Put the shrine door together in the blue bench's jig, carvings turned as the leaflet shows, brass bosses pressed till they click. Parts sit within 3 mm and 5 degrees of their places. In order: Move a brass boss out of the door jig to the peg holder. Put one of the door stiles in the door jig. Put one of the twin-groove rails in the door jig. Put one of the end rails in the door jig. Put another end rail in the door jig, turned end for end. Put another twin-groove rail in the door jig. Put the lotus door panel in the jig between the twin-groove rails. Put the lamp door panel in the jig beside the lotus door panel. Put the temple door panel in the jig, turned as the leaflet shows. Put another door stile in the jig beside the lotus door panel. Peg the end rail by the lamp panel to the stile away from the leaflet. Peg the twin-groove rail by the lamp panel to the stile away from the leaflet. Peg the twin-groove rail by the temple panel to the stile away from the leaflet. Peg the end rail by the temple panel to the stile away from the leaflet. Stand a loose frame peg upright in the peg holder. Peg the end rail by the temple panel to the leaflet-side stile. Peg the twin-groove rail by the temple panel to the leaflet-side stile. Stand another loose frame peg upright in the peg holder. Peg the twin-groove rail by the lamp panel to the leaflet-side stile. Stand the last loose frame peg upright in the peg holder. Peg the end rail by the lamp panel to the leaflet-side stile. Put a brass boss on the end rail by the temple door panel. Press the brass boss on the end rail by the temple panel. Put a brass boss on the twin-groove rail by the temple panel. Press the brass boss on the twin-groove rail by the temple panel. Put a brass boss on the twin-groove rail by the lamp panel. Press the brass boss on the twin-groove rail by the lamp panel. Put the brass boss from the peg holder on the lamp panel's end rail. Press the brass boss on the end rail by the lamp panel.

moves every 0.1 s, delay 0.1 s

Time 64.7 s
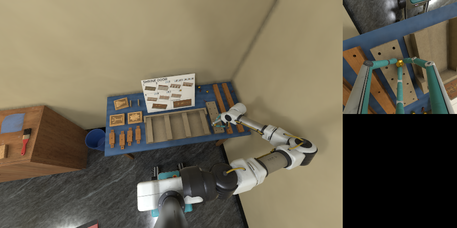C564 R589779360477597505426479564020t500484700i514509700m485509699e638662283

Ri501501500m499500500
R499499499t500498500i501501500m498501500
Rt500497500i502501499m498501500
Rt500496500i503501500m497502500
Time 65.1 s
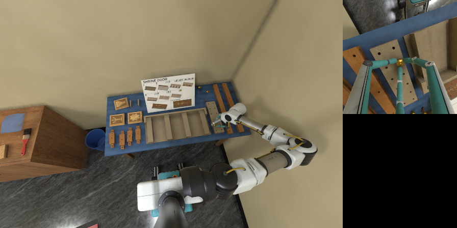C564 R589779360477597505426479564023t500483699i515510700m484509699e638662283

Rt500496501m499501500
Rt500496501i501501500
R501494499t500496501
R503485499
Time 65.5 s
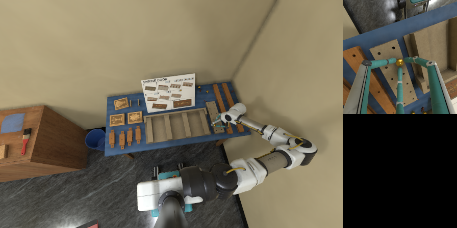C564 R589778360477597505426479564029t500479700i518511700m482511700e638662283

R507481509500495499500t500492500i504502500m496502500
R513484527501485496500t500490500i509505500m491505500
R518491545501475493500t500487500i513507500m487507500e485505539
R521496558502469491500t500487500i514507500m486508500
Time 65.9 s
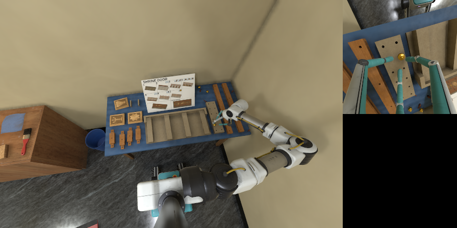C564 R592774366479598504420481556045t500469700i524515700m476514700e638662284

R522497563502466490500
R522498563502464489500
R521499560502464489500
R519502555503465489500
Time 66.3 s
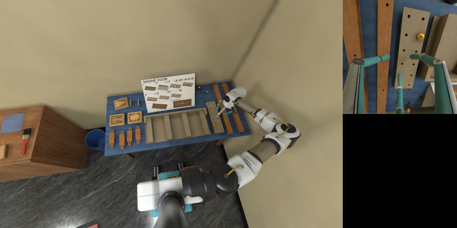C564 R601774389491600499401491514070t500458700i536520700m464521700e626665306

R515506544503471490500
R511511531502480493500e473510530
R507511519
R504507509501496498500
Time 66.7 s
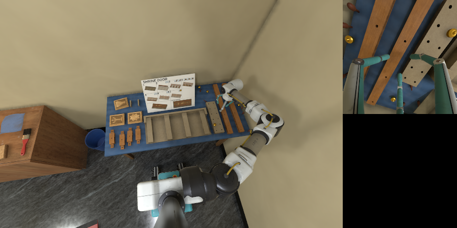C564 R607777401499600499401499487070t500458700i536520700m464521700e617669316

hold
hold
hold
hold
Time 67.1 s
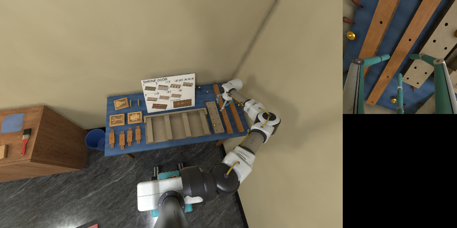C564 R607778403500600500401500486070t500458700i536520700m464521700e616669317

hold
hold
R499503499
R500508499
R500512499
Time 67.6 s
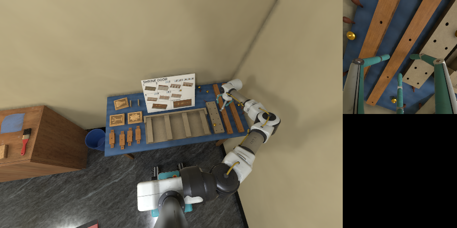C564 R607779403500600500401500486070t500458700i536520700m464521700e616669317

R499514499
R499513498
R499511499
R499506498
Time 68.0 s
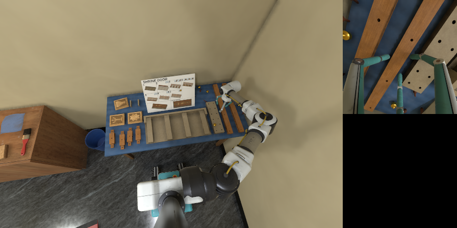C564 R608784403500600500401500486070t500458700i536520700m464521700e614672318

hold
hold
Rt500503500i497499500m502499500
Rt500506500i495498500m504498500
hold
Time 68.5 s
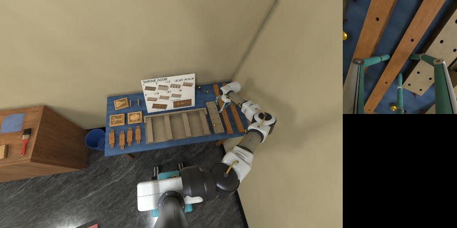C564 R607785403500600500401500486067t500460700i534520700m465520700e614673319

R499498499t500506500i495497500m504497500
Rt500501500i495497500m504497500
Ri495497500m504497500
Ri495497500m505498500
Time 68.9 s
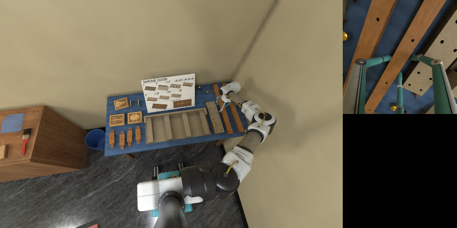C564 R608785403500600500401500486055t500464700i528516700m470517700e614673319

Ri495497500m505498500
Ri495497500m505498500
Ri495497500m504497500
Ri495496500m504497500
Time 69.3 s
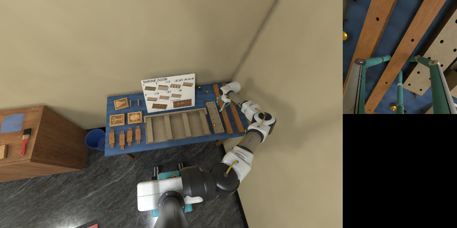C564 R607785403500600500401500486048t500464700i523514700m475515700e614673319

Ri495496500m504497500
Rt500501499i494496499m505497499
Ri494495499m505497500
Ri494495499m505497500
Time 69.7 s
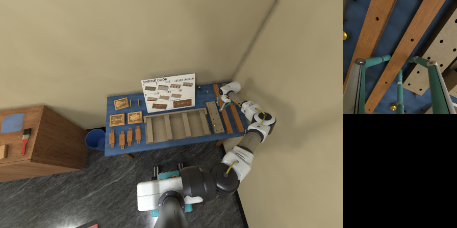C564 R607785403500600500401500486042t500463700i518512700m480512700e614673319

Rt500501500i495495499m504497500
Ri495495499m505496499
Rt500501500i495495499m505496499
Rt500501500i495496500m505496500
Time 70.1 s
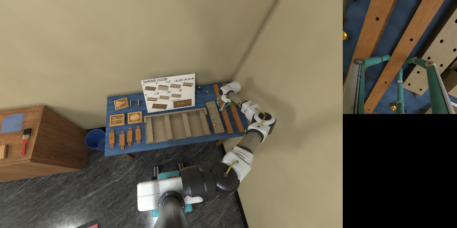C564 R607785403500600500401500486037t500461700i514510700m485510700e614673319

Ri495496500
Rt500501499i494495499m505496499
Ri494494499m506495499
Rt500501500i494494499
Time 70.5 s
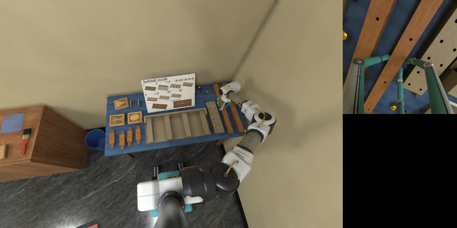C564 R608785403500600500401500486032t500459699i510508701m489508700e614673319

Rt500501500i494495499m505496499
Rt500501500i494495499m505496499
Rt500501500i494495499m505496500
Rt500501500i495495499
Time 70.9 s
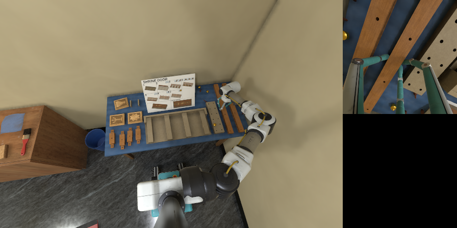C564 R608785403500600500401500486028t500457700i506506701m493506700e614673319

Rt500501500m505495500
Rt500506499i493494496m507495496
Rt500514498i484489492m515490492
Rt500522496i476484487m523485487
Rt500522495i476484486m523485487
hold
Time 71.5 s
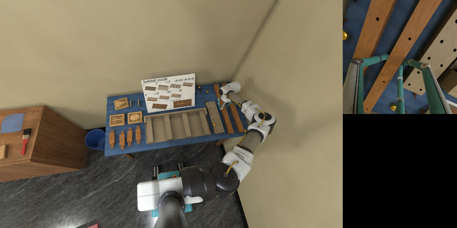C564 R608785403500600500401500486023t500458699i503505700m495505699e614673319

hold
R498490495501499499500m523485488
R497481488501497499500i476484487
R495474471501491500500
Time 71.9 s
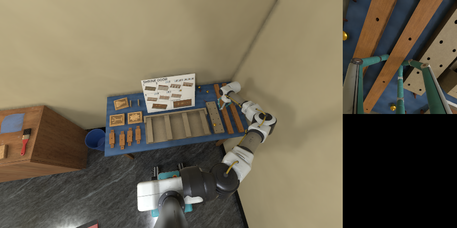C564 R607784401500600500401500485023t500458699i503505699m495505699e616672316

R492473452500485500500
R491474439500481500500e538480454
R489475434500479500500e535480452
R489476433499478500500
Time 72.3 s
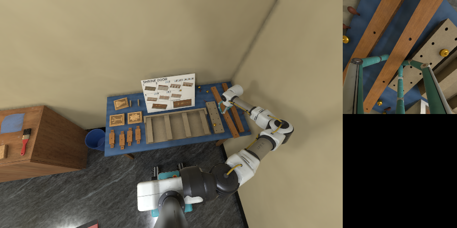C564 R605775384501600501406501466023t500458699i503505699m495505699e628664302

R488477433499478500500
R485477437499478500500
R479479443499478500500
R469482454499477500500
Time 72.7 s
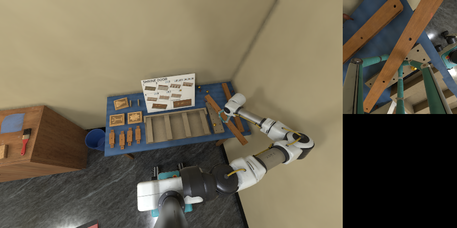C564 R600768363501600501418501442023t500458699i503505699m495505699e637660285

R459486467499477500500
R449490483499477500500
R441493495499477500500
R435496505499478500500
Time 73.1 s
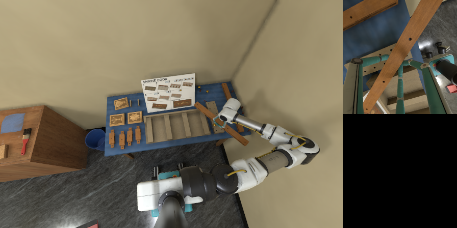C564 R585765355501600500437501422023t500458699i503505699m495505699e637661287

R432497510500478501500e479507545
R430498512500479501500e475508548
R430497512500479500500e471505550
R430498511500479500500
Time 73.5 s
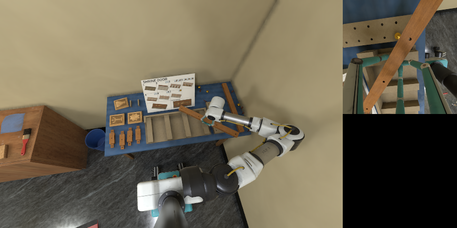C564 R562765359500600500459500409023t500458699i503505699m495505699e628664303

R430497512500478500500
R431498512500478501500
R431497512501478500500
R431498512501479500500
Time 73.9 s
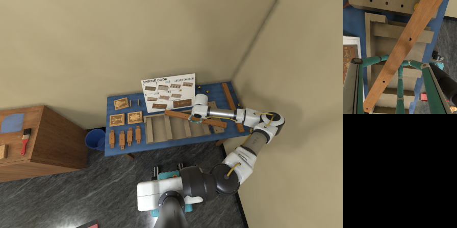C564 R539765363501600499484499401023t500458699i503505699m495505699e615666320

R432498511501479500500e452505540
R438500510501479501500e455503534
R447501509501480501500
R459504506501485500500
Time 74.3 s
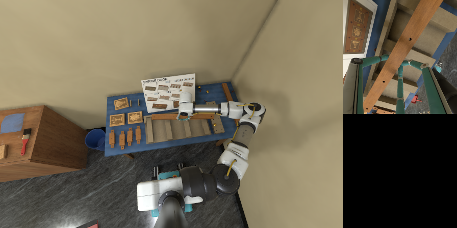C564 R518765366501600500509500400023t500458699i503505699m495505699e599668332

R469506505
R481506502
hold
hold
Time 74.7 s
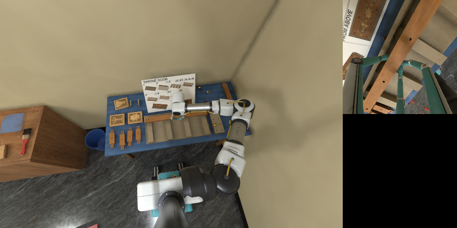C564 R510768368501600500516500401023t500458699i503505699m495505699e592670336

hold
hold
hold
hold
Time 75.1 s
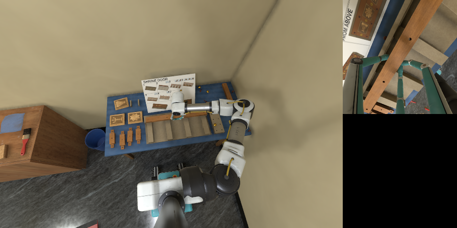C564 R510768368501600500516500401023t500458699i503505699m495505699e592670336

hold
R499498499500500500500
hold
hold
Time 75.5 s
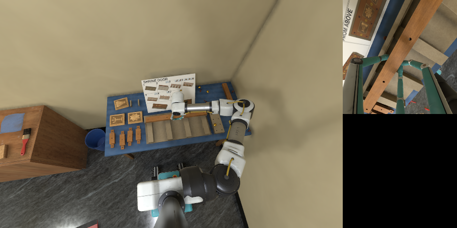C564 R510768368501600500516500401023t500458699i503505699m495505699e592670336

R500502499498500500500
R501507499497499500500
R501511499497499500500
R500512499
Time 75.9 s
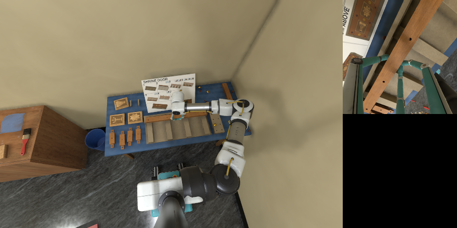C564 R510770368501600497516497401023t500458699i503505699m496505699e591671336

R500511498
R500510498
hold
R499502499
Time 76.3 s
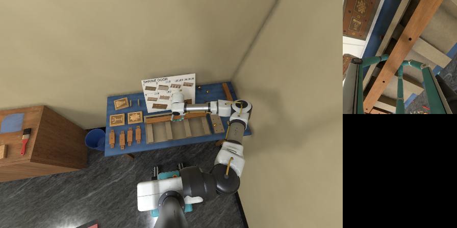C564 R511774368501600496517496401023t500458699i503505699m495505699e590673336

hold
R499499499
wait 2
R499500499t500511499i488491495m512492495
Rt500499500i500500501m500500501
Ri501500500m499500500
Rt500498500i501501500m499501500
Ri501501499m499501499
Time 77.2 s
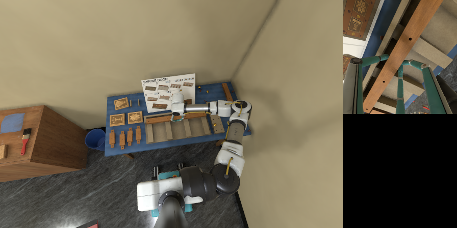C564 R510774368501600497516497401028t500456699i505506700m494506700e590673336

Rt500498500i502501499m498501499
Rt500492500i511504499m489505499
Rt500487500i520509500m480510500
Rt500491500i522511500m478511500
Rt500496500i518509500m483508500
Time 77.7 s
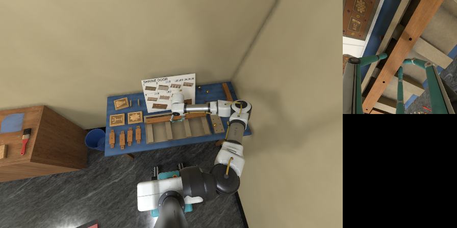C564 R511774368501600497516497401055t500448699i520513699m478514699e590673336

Rt500497501
Rt500496501
hold
Rt500495500
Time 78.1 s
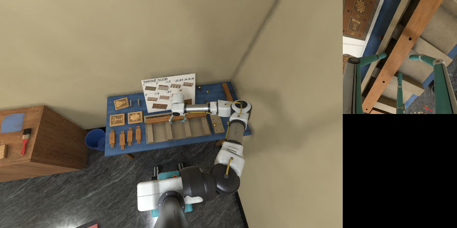C564 R510774368501600497516497401074t500447700i534520699m466520699e590673336

Rt500494500
hold
Rt500493500
hold
Rt500493500
Rt500492500
hold
hold
Rt500491499
hold
hold
Rt500491500
hold
Rt500491500
Rt500490500
hold
hold
hold
hold
Rt500490500
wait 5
Rt500489500
hold
hold
hold
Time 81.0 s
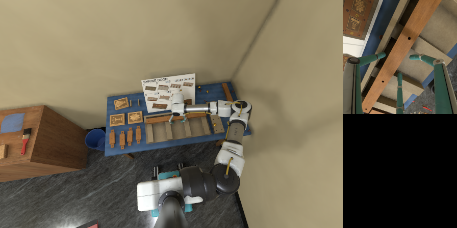C564 R510774368501600497516497401076t500445700i534520699m466520699e590673337

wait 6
Rt500489499
R499497502
R498493500502501500500
R498491503503501501500
R497492507503501501500
R497495512
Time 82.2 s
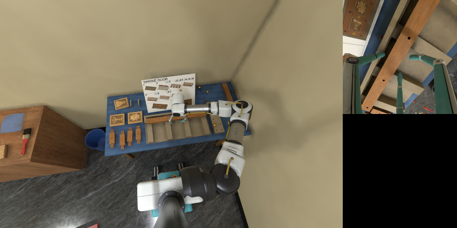C564 R510772368500600499516499401077t500443699i534520699m466520699e591673336

R497497515
R497499514t500505500
R497499513t500511500
R497499513t500512500
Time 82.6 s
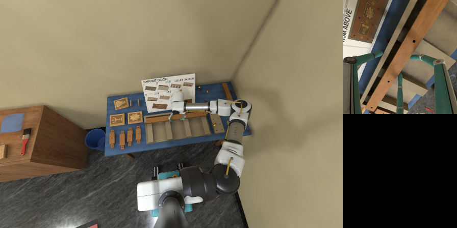C564 R510772373500600499515499401079t500441699i534521699m466521699e589673337

R497499513t500509500
R497499510t500506501
Rt500505501i501498501m500498501
R499499500t500504500i501498500
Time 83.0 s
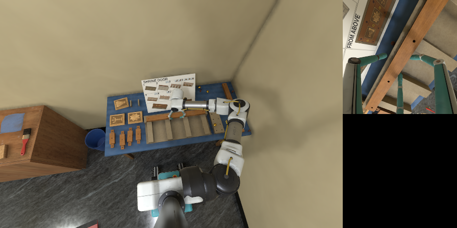C564 R509772377500600499515499401073t500451700i534521700m466521699e587673338

R500498498t500504500
R500499498t500504500i500497500m500497500
Rt500504500i500497500
Rt500504500
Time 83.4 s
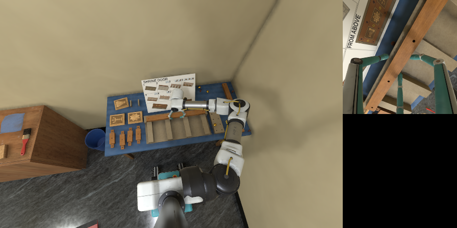C564 R509772376500600500515500401069t500457700i534520700m466520700e588673338

Rt500504500m500497499
hold
hold
hold
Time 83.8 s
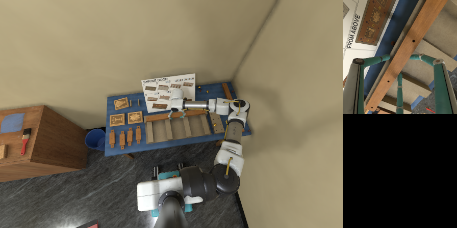C564 R509772376500600500515500401066t500460700i534520700m466520699e588673338

hold
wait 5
Rm501497500
hold
hold
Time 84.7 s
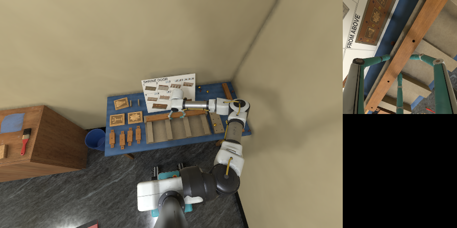C564 R509772376500600500515500401066t500460700i534520700m466520699e588673338

hold
R500495496i500497499
R500490494t500503500i500499500m503497500
R500482494t500505500m505498500e505488500
R500476495t500505500i500501500m505498500e505486500
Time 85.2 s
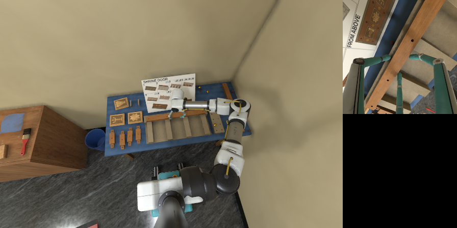C564 R509770375500600500515500401063t500462700i534518699m467518700e589672337

R499475497t500504499i494498499m505498499
R499479498t500516496i477488495m520488494
R499486499t500501500i497499500m500500501
Ri503502502m494503502
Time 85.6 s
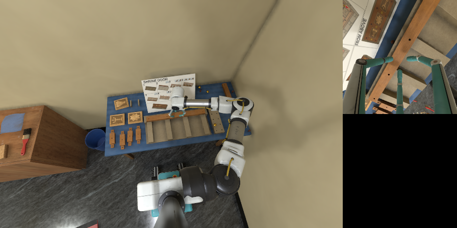C564 R509763375500600500515500401033t500475697i520512697m482510697e590667337

hold
Rm497502500
hold
hold
B500503500
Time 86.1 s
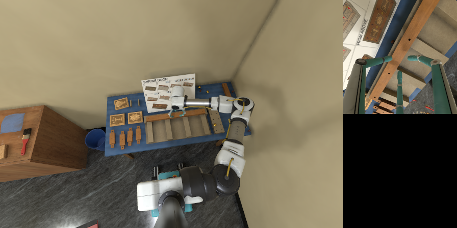C564 R509762375500600500515500401052t500467699i528516700m472516699e590667337

B499512500
B497524501
B495536502
B494546502
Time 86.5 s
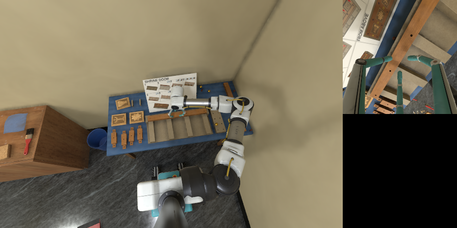C565 R505762374499600499515500401052t500467699i528516700m472516699e584667337

B493554502
B492560502
B491563502
B491563502
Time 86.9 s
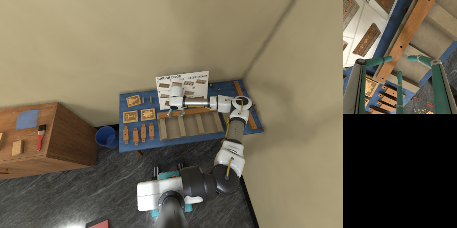C564 R507762374500600500515500401052t500467699i528516700m472516699e587667338

B492561502
B492556502
B493550502
B494541502
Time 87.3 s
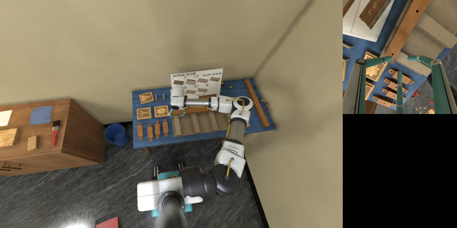C564 R510762375500600500515500401052t500467699i528516700m472516699e592667338

B496531502
B498519501
hold
hold
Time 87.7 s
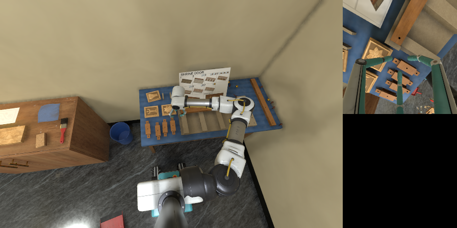C564 R512762375500600500515500401052t500467699i528516700m472516699e595667338

hold
hold
hold
hold
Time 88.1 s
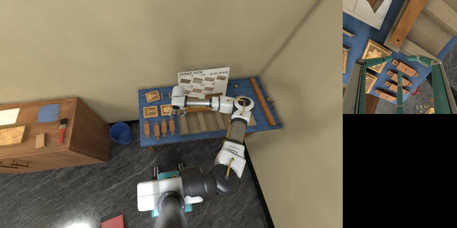C564 R510762375499600499515500401052t500467699i528516700m472516699e590667337

R488499495500510498500 B500500500
R481500492500521497500
R474501489501532496500
R470502488501538495500
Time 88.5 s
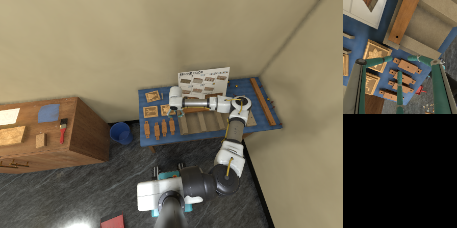C564 R505763373502600500496500400052t500467699i528516700m472516699e586669339

R468502486501541495500
R467502487501542495500e465508511
R467502487501542495500
R467502487501542495500
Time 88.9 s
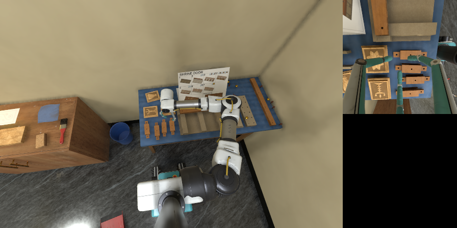C564 R495764369508600498449502414052t500467699i528516700m472516699e574672343

R467502486501543495500
R467502486501543495500
R467502487501543495500
R467501488501542495500e466509503
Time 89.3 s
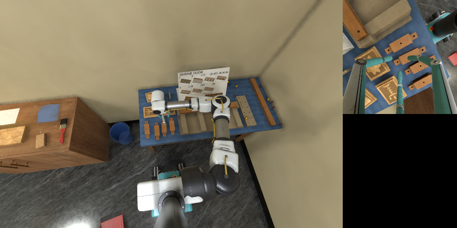C564 R484765364512599494414507449052t500467699i528516700m472516699e563676345

R467502487500542494500e466507502
R467502487500542495500e467507501
R467502487501543495500e469508500
R468502487501543495500
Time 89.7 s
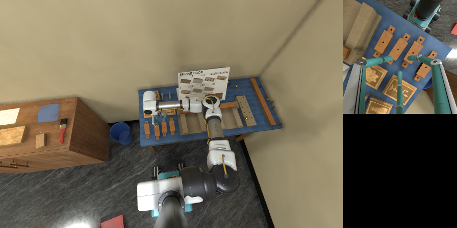C564 R475766360514598489401513490052t500467699i528516700m472516699e554677345

R469502487501543495500
R470502487501542495500
R471503488501542495500
R473504488501542495500
